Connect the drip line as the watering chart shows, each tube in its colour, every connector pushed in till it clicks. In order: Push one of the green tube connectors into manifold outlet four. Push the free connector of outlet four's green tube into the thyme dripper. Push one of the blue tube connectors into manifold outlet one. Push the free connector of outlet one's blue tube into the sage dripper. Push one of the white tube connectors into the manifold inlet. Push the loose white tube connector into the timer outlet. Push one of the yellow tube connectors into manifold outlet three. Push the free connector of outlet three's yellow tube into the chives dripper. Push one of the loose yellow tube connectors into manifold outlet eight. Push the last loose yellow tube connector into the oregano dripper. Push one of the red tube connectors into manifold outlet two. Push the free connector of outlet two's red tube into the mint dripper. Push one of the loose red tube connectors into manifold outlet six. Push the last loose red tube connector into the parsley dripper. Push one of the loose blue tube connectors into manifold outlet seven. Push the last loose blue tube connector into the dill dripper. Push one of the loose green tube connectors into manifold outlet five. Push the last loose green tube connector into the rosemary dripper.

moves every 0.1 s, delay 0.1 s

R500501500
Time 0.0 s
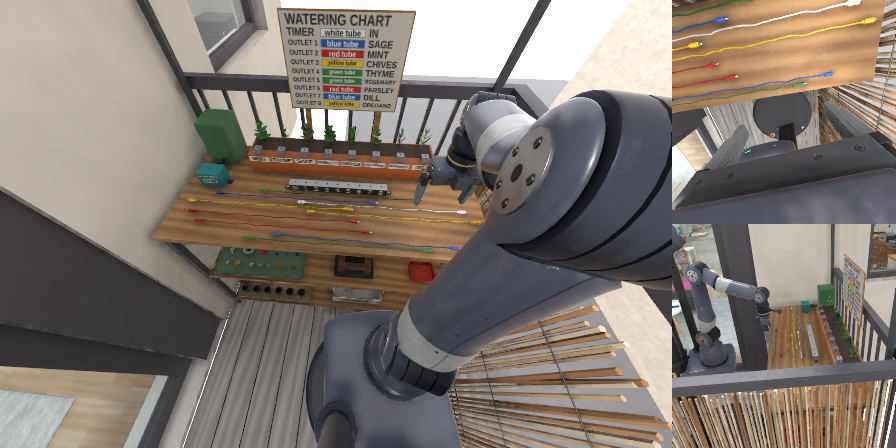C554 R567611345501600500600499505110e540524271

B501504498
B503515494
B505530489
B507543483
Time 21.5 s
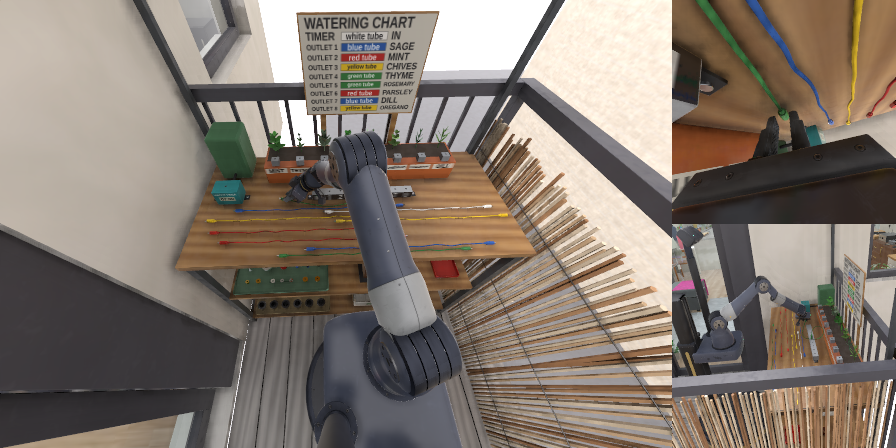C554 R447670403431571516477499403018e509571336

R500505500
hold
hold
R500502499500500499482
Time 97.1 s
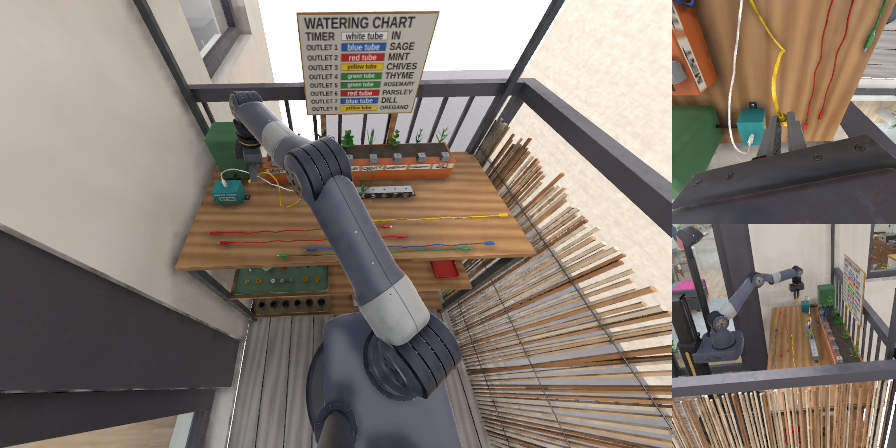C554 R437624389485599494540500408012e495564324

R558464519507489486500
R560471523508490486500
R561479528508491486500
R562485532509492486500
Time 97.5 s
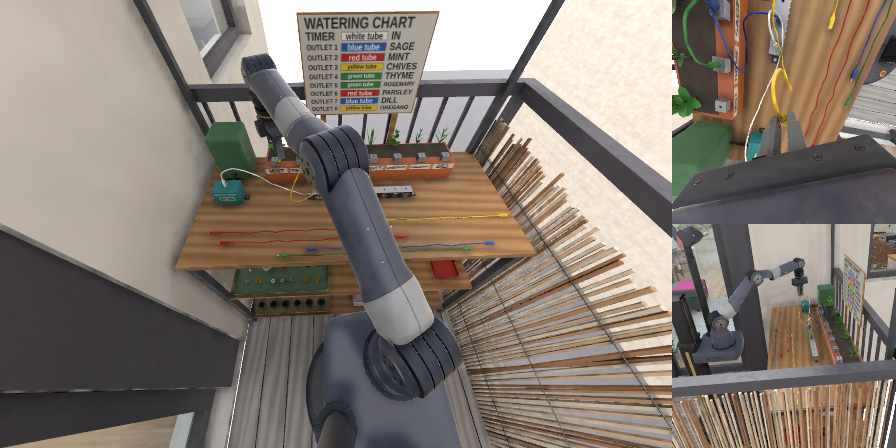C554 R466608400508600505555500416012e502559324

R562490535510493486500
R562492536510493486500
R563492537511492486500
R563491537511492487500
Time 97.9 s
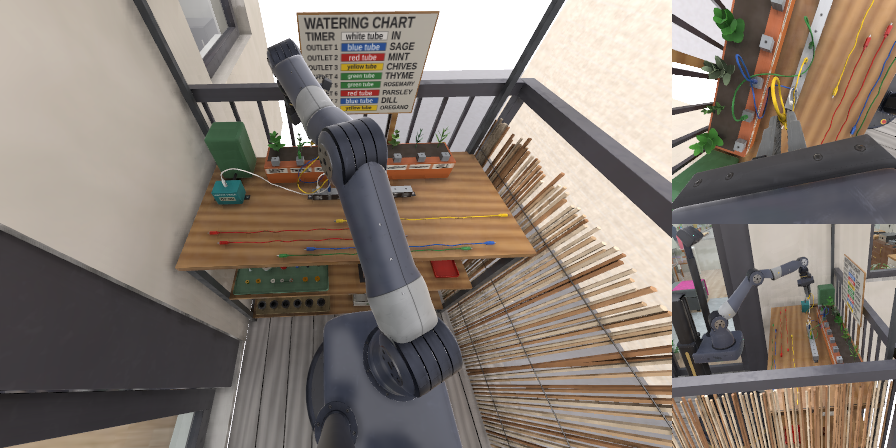C554 R492604415526594521564500423012e510557326

R562491536511492488500
R561495534511493488500
R558501532512493489500
R549515525511493490500
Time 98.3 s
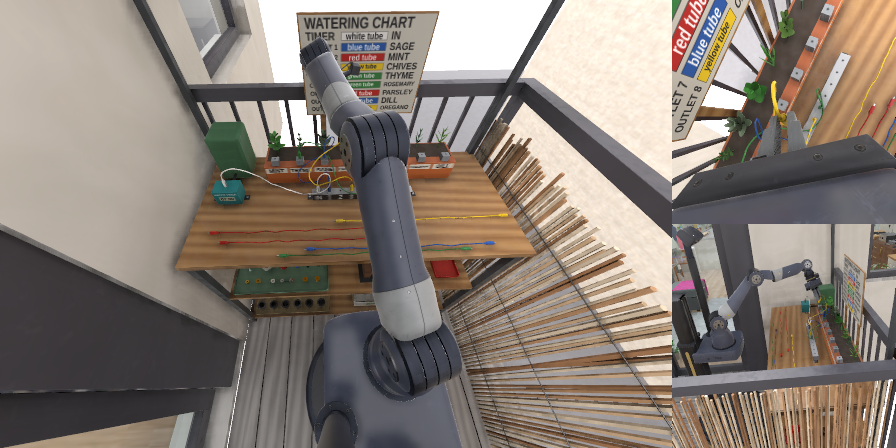C554 R515602428537585536570500429012e518554327

R541531518509494492500
R534545512508494494500
R529552507507495495500
R523551504505496496500
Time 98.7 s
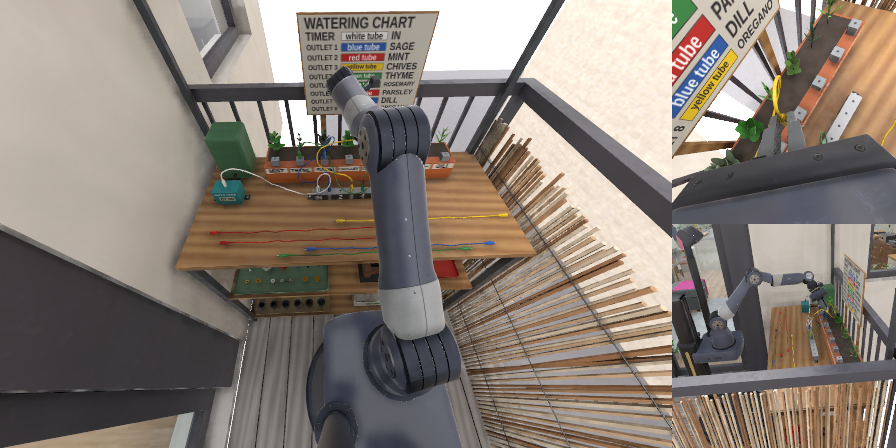C554 R533619436543574551577500436012e524553327

R517545503504497497500
R511531501503498498500
R505518500
hold
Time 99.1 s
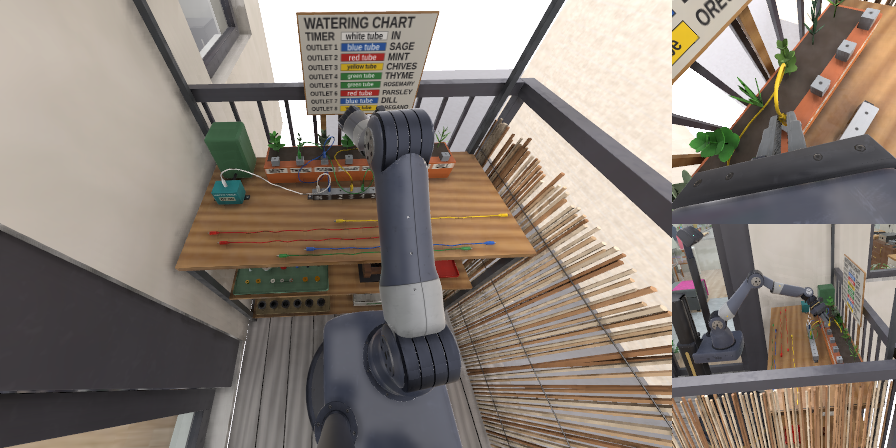C554 R538632437543571556579500439012e526556330

R500503499
hold
hold
hold
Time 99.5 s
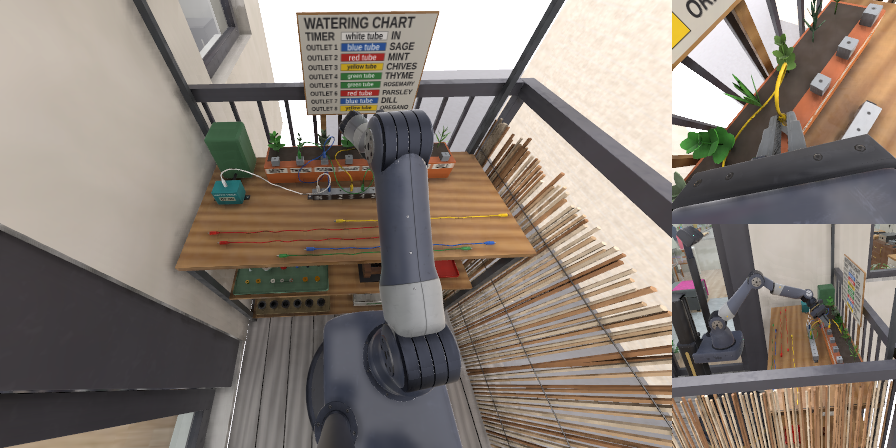C554 R538633437543571556579500439012e526556330

hold
R500505500
R501508500
R501508499
R501506499
R500506499
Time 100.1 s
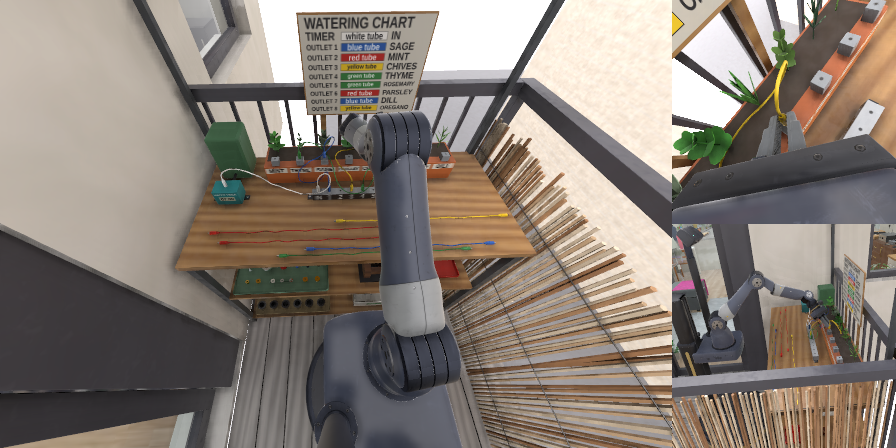C554 R538636437543571556579500439012e525557331

R500507499
R500508499
R500510499
R500512499
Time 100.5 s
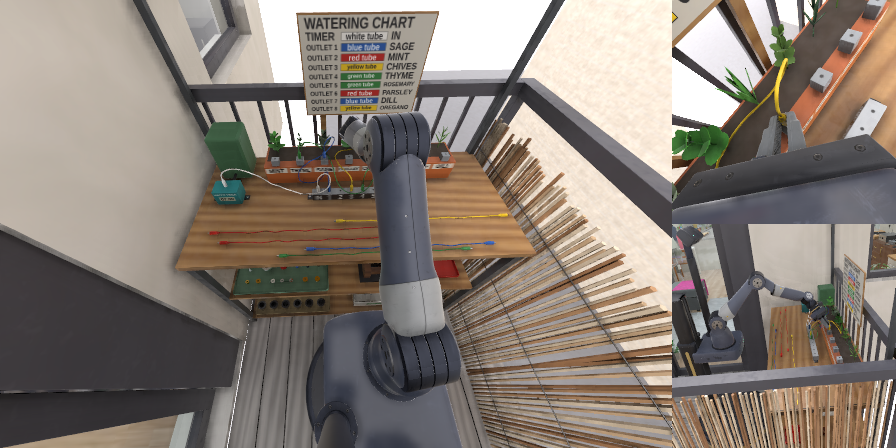C554 R538637438544570556579500438012e525558331

R500513499
hold
R500508499
R500504499
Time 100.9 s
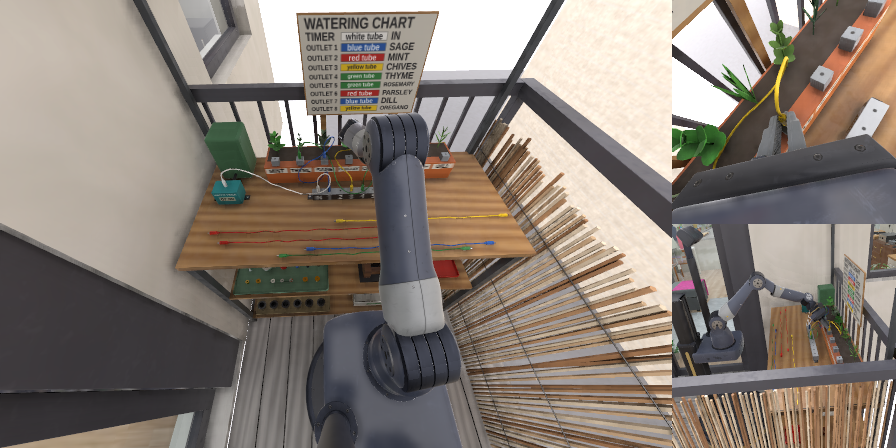C554 R538638438544570557579500439012e525559332

R500500499
R500499499
hold
hold
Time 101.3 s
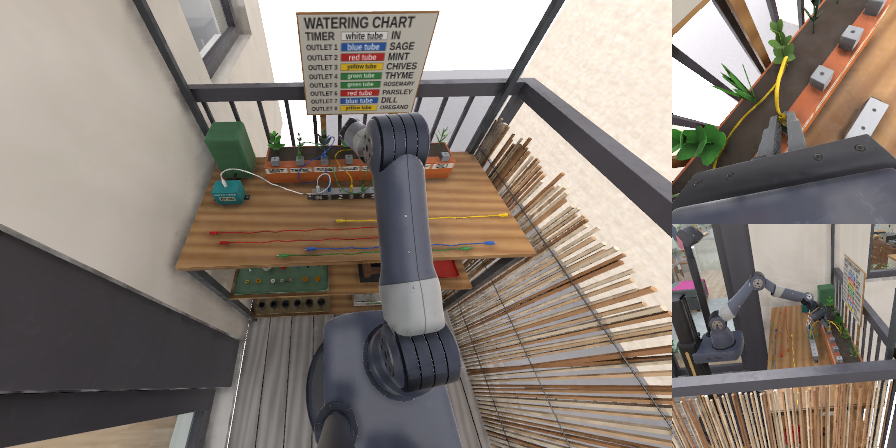C554 R538638437543571556579500439012e525558331

R500499499500500500514
R500499499500500500508
hold
hold
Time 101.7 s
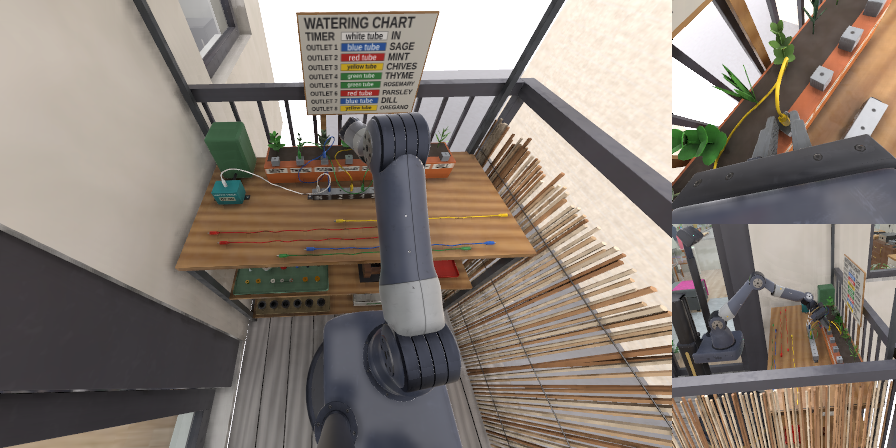C554 R538638437543571556579500439020e525558331

R498498497500500500506
R496494494
R492488487498501502500
R488484478496503504500
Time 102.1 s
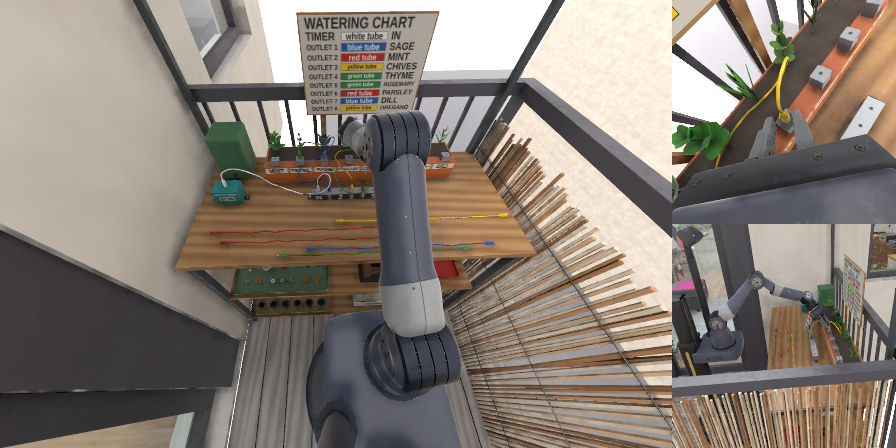C554 R536635435543572555579500438026e525555329

R485487468492506508500
R485497459487510513500
R486508452482513518500
R486514448480514521500
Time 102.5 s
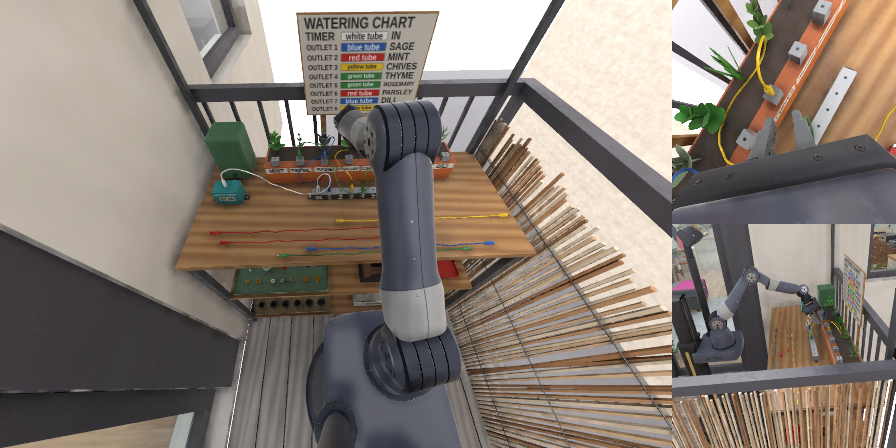C554 R529634415532589531567502426026e525548322

R486516446480515524500
R486517447481515525500
R487518452481515526500
R487519459482516527500
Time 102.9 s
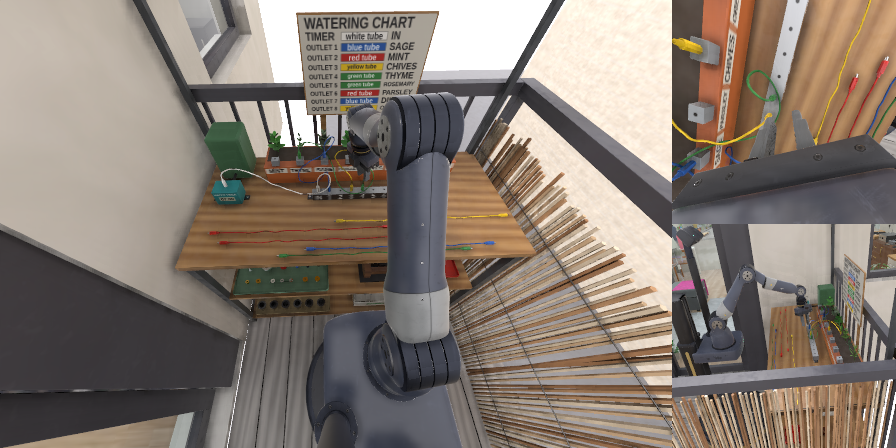C554 R524640396504600504552502414026e530545319

R487520469485516528500
R486521475487516529500
R487522479489516530500
R487522481490517530500
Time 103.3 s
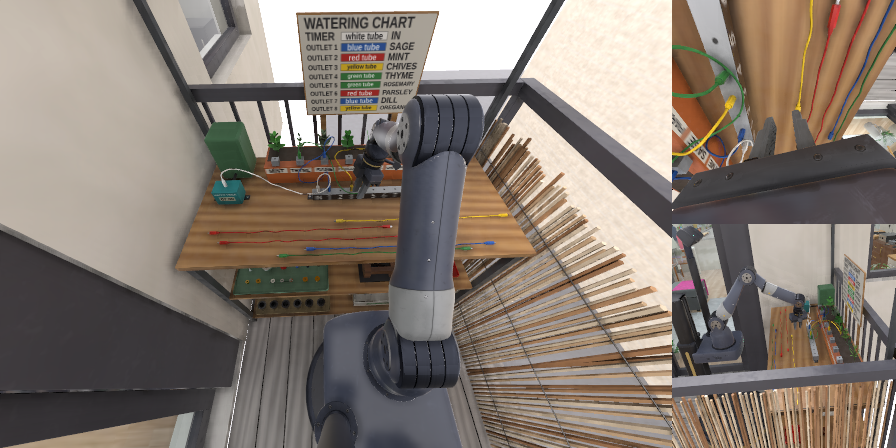C554 R517650383457590489527501404026e538547322

R488524482493516527500
R490528482495514522500
R493526484497511516500
R496521489499507510500
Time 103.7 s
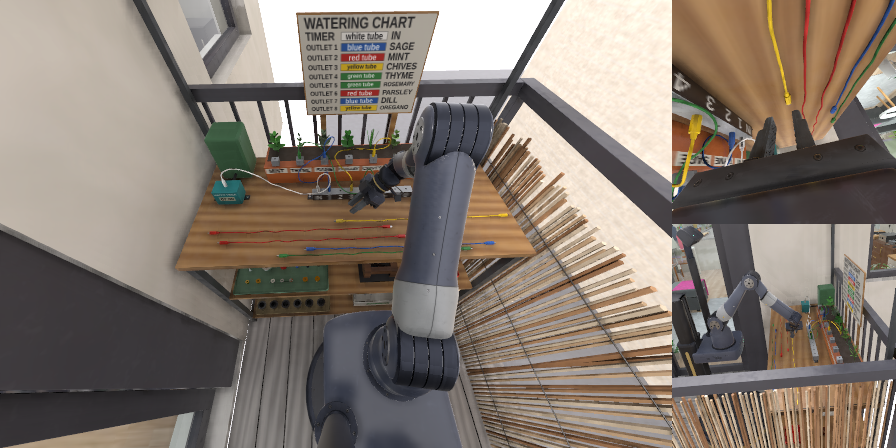C554 R513659377433574493510500401026e545553327

R498513493500503505500
R500506497
hold
hold
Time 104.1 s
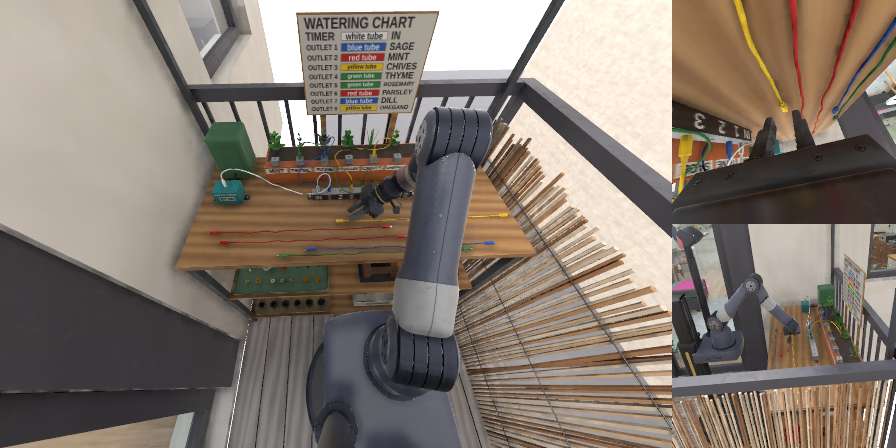C554 R512662376429571495507500400026e547555328

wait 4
R499502499
hold
hold
hold
R493505500500501500492
R486511499500502500500
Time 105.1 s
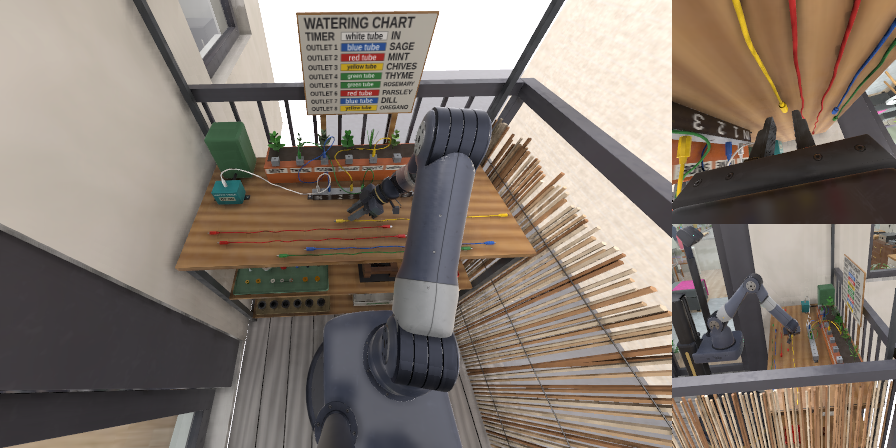C554 R512663376429571495507500400025e546555329

R483516498500502500500
R483517499500502500500
R489515499
R496511499
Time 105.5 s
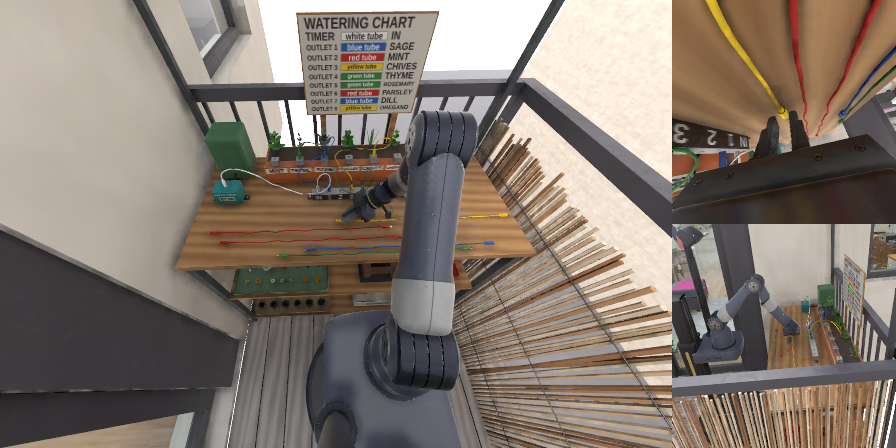C554 R504669375429570497504500400018e542558332

hold
R500502500
R500502500500500499482
hold
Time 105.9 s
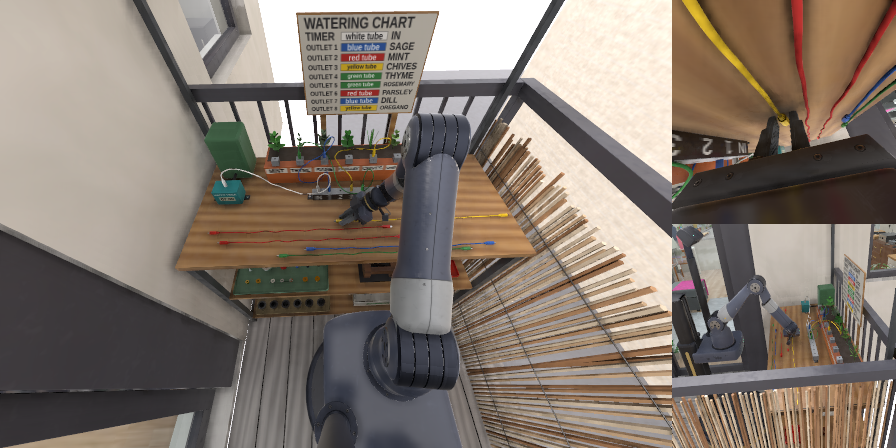C554 R504671375429570497504500400016e542559332

hold
hold
hold
hold
R500489499500500497500
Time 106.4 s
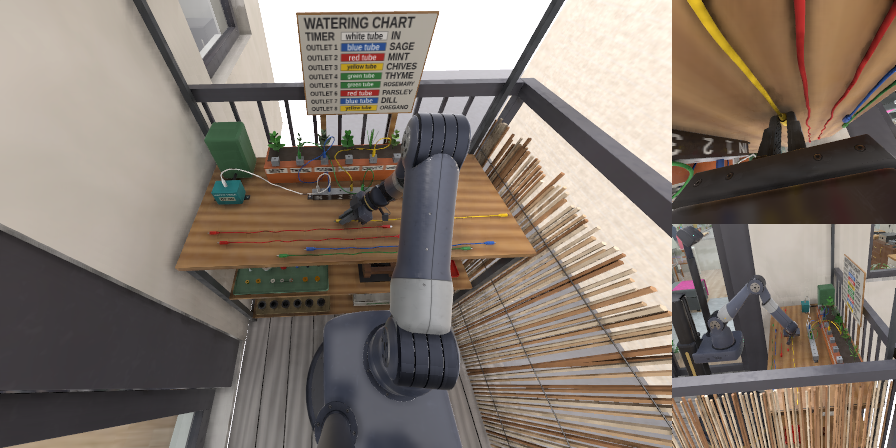C554 R504670375430571497504500400011e542559332

R501476499500500493500
R504467502501500487500
R506468504501500484500
R505479503500500489500
